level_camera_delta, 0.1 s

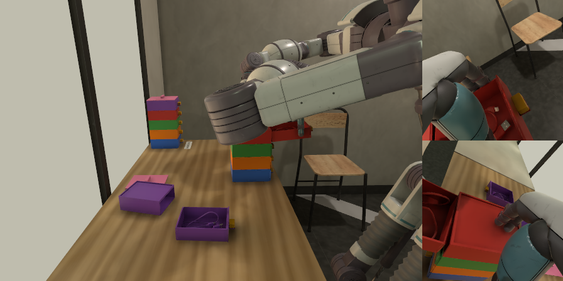R 155 281 1148, 0 100 -2, -35 -2 -94, 119, tips 21 -19 149, 30 135 151, 6 135 152. L 334 299 1073, 10 99 -2, -9 -2 -100, 112, tips 22 13 152, 30 -121 155, 5 -118 155. Base. Camera 509, -1 31 95, 100 3 0

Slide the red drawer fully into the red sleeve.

R500503500502500498500t500500500m500500501 L498497498500500500484t499481504i500505501m501516500 B500500500
